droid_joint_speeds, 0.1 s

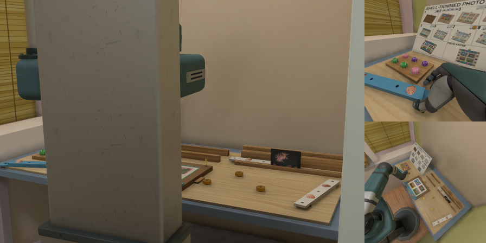R joints -48 88 75 -34 53, 470 516 823, -10 61 -79, 99 16 0, 30, tips 15 15 124, 15 77 126, 7 44 74. Torso joints 847. Base. Camera -751 -404 1259, 91 37 -19, 37 -93 -1

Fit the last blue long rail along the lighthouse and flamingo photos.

[-0.01, -0.29, 0.29, 0.00, 0.00, 0.70, 0.000, 0.000, 0.000, 0.000, 0.000, 0.000, 0.000, 0.000, 0.000, 0.001, 0.000, 0.000, 0.00]
